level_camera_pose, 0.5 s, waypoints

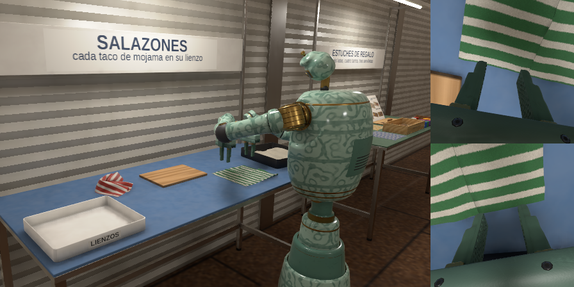R 212 549 2012, 0 100 0, -69 0 72, 38. L 66 549 1883, -1 100 -1, 70 0 -71, 38. Base. Camera 643, 1 24 97, 100 -2 0
R553637753500600500431500572038 L517637721499600499570500429038 B500500500

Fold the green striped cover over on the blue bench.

R543654759500600500430500572038 L509654730499600500570501429038
